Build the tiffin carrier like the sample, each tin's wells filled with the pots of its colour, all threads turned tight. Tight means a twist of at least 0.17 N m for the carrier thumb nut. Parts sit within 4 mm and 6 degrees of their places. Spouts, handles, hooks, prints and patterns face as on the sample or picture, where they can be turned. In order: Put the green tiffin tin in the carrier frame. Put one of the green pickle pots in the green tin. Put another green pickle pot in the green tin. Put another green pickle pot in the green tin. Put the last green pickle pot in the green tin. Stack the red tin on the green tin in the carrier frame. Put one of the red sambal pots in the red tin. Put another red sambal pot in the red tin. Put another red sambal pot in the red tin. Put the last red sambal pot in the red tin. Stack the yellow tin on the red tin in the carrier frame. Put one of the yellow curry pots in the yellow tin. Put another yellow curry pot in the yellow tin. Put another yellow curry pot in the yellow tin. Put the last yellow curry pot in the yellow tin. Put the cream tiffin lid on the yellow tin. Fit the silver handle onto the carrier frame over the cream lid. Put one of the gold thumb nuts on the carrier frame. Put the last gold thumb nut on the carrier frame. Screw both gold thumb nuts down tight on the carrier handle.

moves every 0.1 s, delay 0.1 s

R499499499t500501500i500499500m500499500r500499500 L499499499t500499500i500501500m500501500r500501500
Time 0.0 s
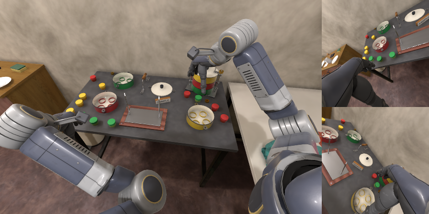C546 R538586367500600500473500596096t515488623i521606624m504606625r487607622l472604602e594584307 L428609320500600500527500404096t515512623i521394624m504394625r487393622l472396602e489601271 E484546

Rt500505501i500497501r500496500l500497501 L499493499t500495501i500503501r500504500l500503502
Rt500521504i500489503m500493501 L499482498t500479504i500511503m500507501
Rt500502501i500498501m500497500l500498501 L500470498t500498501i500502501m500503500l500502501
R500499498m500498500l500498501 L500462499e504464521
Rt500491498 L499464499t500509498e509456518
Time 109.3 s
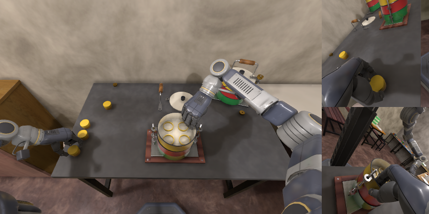C550 R534626330487598485431480430000t519539625i521557627m504551624r488548621l474551609e597584295 L406650316511598487425500434027t515483624i515425625m506456574r490460566l478461560e377582233 E500550

Rt498492499i500507499m500509500r500511500l499508500 Lt500496500i500505500
Rt497489499i500509499m500510501l499510500 Lt500499500i500502500
Rt497492500i500505499m500509501r500510501l500511500 L501497499t501494499i501506499m500500499r500500499l501500499
Ri500501500r500507501l500508500 L503486499t501488498i501512498m500500497r500500497l501500497
R500497499m500502501l500505500 L509473499t501485497i502515496
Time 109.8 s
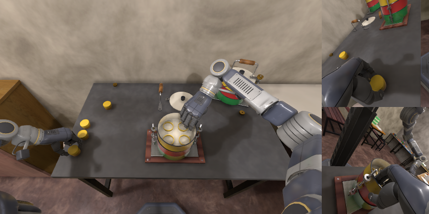C550 R534626330487598485431480430020t516529624i521565625m504563624r488561621l472563609e597584295 L406649316511598487425500434024t515481624i515428626m506456574r490460566l479461559e377582233 E500550

R501485499 L525469499i502514497m500500497r500500497l501500497e495483499
R502473500500501500500l500501500e503485504 L541472500t501485497i502515496m500500497r500500497l501500497e495483503
R504470507501506499500 L548474499m500500497e496486509
R506475516501511498500 L549474499i501515497m500500497r500500497l500500498e496486513
R508487523500515497500 L549474500m500500497r500499497l500500498e495484516
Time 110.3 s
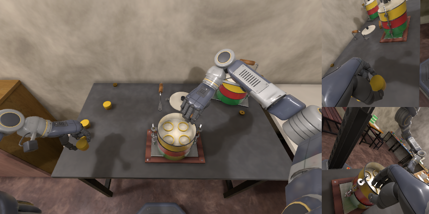C550 R535617331487598486429481433020t515529624i521564626m504564625r488565622l473566609e599579296 L421635316511599487425500434023t515480624i515429625m506456569r490460561l479461555e375574234 E500550

R509498525500517497500 L549474500e496484522
R509504526501518497500 L549475499m500500497r500499498l500499498e497483526
R509504526501519497500 L549475499e499481532
R510504526501518497500 L548474499
R509505525501518497500 L548475499500499500500m500499498r499499499l500499499
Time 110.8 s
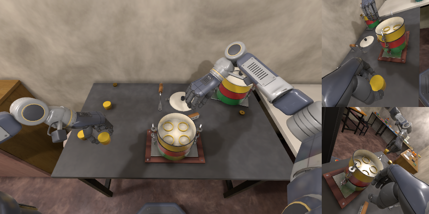C550 R540615347489599491409486462020t515529624i521564626m504564625r488565622l473566609e599576296 L450620316511599487424500434023t515480624i515429625m506456565r490460558l479460552e373564246 E500550

R508507524502518497500 L548475500
R508509523502518497500 L549475500e513476548
R507511521501518497500 L549475499t501485497r500499499l500499499e517473548
R507514519501518497500 L549477499e524475549
R507517517501518497500 L551482500e528480550
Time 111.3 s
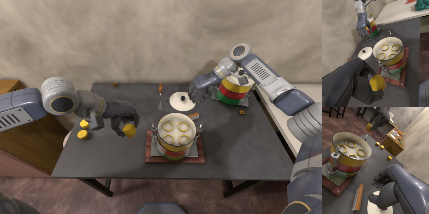C551 R544620360492600495401492494020t515529624i521564626m504564625r488565622l473566609e599576296 L477607315511599487425500434023t515480624i515429625m506455563r490458556l478459551e379551270 E500550

R506519516501518497500 L552489500e535482550
R505521515502518497500 L553497499e541488549
R503523513502518497500 L553505499501499500500e546495547
R503524512501518497500 L553511499e550502544
R504523512501517497500 L551516500e549506538
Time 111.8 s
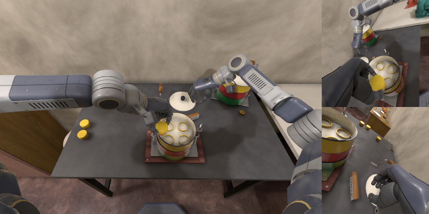C551 R547632369497600499404497528020t515529624i521564626m504564625r488565622l473566609e601580293 L505605315511599487425500434023t515480624i515429625m506455563r490458556l478458551e399543296 E500550

R503522509501513498500 L545521500e545511530
R501518505501509499500 L537523499
R500510502 L521524498
L506522498
L498513499
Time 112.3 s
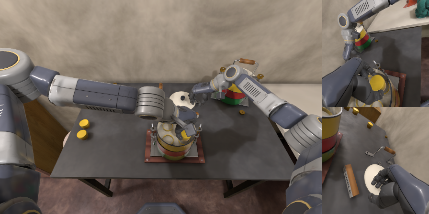C551 R548641373499600500410499545020t515529624i521564626m504564625r488565622l473566609e600584292 L524616315511599487425500434023t515480624i515429625m506455563r490458556l478458551e421549311 E500550

hold
hold
hold
R500500499
hold
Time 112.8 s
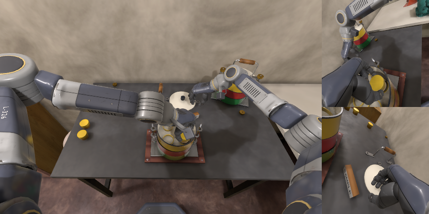C551 R548641373499600500410499544020t515529624i521564626m504564625r488565622l473566609e600584292 L524618315511599487425500434023t515480624i515429625m506455563r490458556l478458551e421551311 E500550

hold
hold
hold
L500504498
L501507498
L501508498
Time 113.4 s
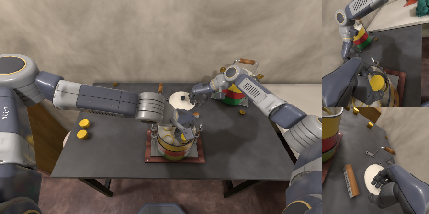C551 R548641373499600500410499544020t515529624i521564626m504564625r488565622l473566609e600584292 L524620315511599487425500434023t515480624i515429625m506455563r490458556l478458551e421552311 E500550

L500508499
L499505499
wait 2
Lt500489498i502512497r500499500
L499500499t500496499i501504499
Lt500501500i500499500r500501500
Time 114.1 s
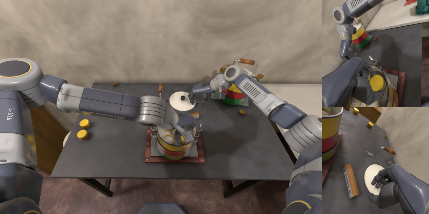C551 R548641373499600500410499544020t515529624i521564626m504564625r488565622l473566609e600584292 L525622315511599488425500434023t515480624i515429625m506455563r490458556l478458551e422554312 E500550

Lt500502500i500498500r500501500
Lt500503500i499497500
Lt500504500i500496500
Lt500506500i500492500m500501505r500500503l500501504
L500497499t500504500m500502507r500501503l500501503e501496500
Re499496502 L499484499i500496500m500502508r500501507l501502506e499486499
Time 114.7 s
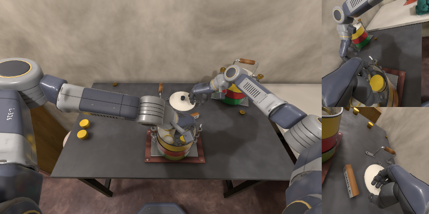C551 R548641373499600500410499544020t515529624i521564626m504564625r488565622l473566609e600584292 L524622315511599487425500434033t514487624i515421625m506456565r490459558l478459552e422554311 E500550

L496471500m500500506l500500503e495479496
L480471504501499501500t501500500m500499504l500500503e481478489
L463478508502498503500r500500502l500500502e467482482
L452486511503497503500r500500502e460485475
L447492512503496503500m500500501r500500502e458487470
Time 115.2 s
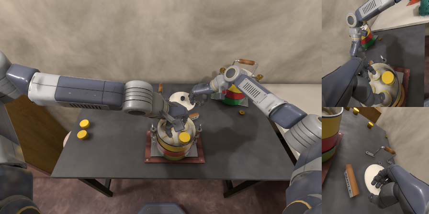C551 R548641373499600500410499544020t515529624i521564626m504564625r488565622l473566609e600584292 L516611317509599489426500432035t515488624i515419625m506456573r490460564l478460557e414545307 E500550

L447495512503496504500l501500501e460490468
L447496511503496504500r500500501e461501466
L447500508503496504500e461513464
L447504506503496504500l500501501e465512462
L447508503503496504500e471504460
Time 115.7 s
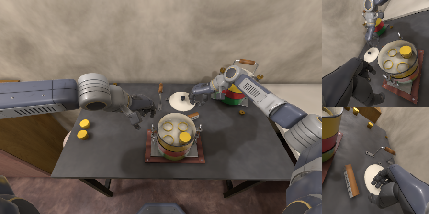C551 R549641373499600500410499544020t515529624i521564626m504564625r488565622l473566609e600584292 L485609325503600497432500427035t515488624i515419625m506456574r490460566l479460559e392544289 E500550

L448513499503496505500e475501459
L450517495503496505500e477506458
L451521492503496504500e481508457
L453525490503497504500e484508457
L455528487503497504500e488510458
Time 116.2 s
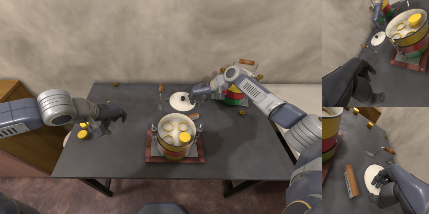C551 R549641373499600500410499544020t515529624i521564626m504564625r488565622l473566609e600584292 L456618324495600502438499422035t515488624i515419625m506456574r490460566l479461560e378547265 E500550

L457528486503496504500e490511458
L457528486503496504500e494510460
L457529487503496504500e497505465
L458528487503496504500e499503468
L468525490503497503500e500507477
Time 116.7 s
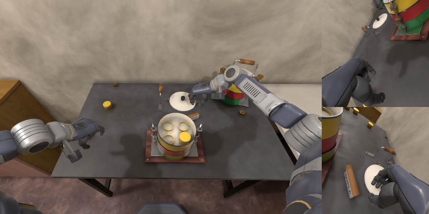C550 R549641373499600500410499544020t515529624i521564626m504564625r488565622l473566609e601584292 L432634318488599508444500417035t515488624i515419625m506456574r490460566l479461560e373551243 E500550

L480520493e501510488
L490511496
hold
hold
R500499499500501500500 L501499500
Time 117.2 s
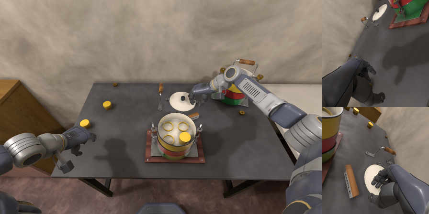C550 R549641373499600500410499544020t515529624i521564626m504564625r488565622l473566609e600584292 L424641315486599509445500416035t515488624i515419625m506456574r490460566l479461560e373554235 E500550

hold
hold
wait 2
L501500499
hold
L501499499
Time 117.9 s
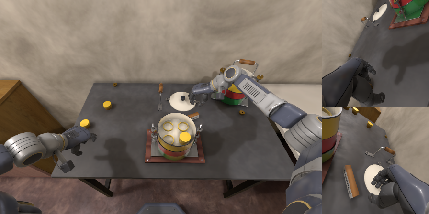C550 R548641373499600500411500545020t515529624i521564626m504564625r488565622l473566609e601584292 L424641316486599509445500416035t515488624i515419625m506456574r490460566l479461560e373554235 E500550

hold
hold
hold
B503503500
B513510500
B526520500
